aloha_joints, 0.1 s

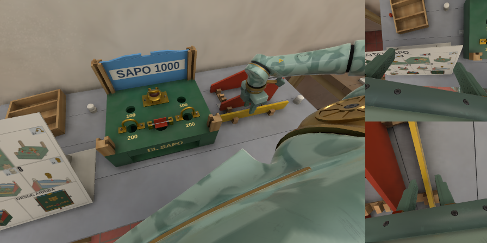R joints 41 92 -66 112 -133 83 112, 293 -526 74, -7 -19 -98, -94 34 0, 33. L joints 106 46 -67 108 133 -132 -109, 484 221 432, 44 -2 -90, -54 -80 -25, 110. Torso joints 405. Base. Head -34 54. Camera 104 -41 569, 48 -33 -81, -57 -82 0
[1.848, 0.808, -1.167, 1.891, 2.323, -2.296, -1.902, 1.00, 0.712, 1.611, -1.158, 1.947, -2.326, 1.455, 1.953, 0.30, 0.405, 0.000, 0.000, 0.000, -0.602, 0.949]

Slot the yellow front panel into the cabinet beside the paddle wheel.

[1.848, 0.809, -1.166, 1.891, 2.323, -2.296, -1.902, 1.00, 0.684, 1.578, -1.182, 1.910, -2.339, 1.399, 1.983, 0.30, 0.405, 0.000, 0.000, 0.000, -0.601, 0.949]
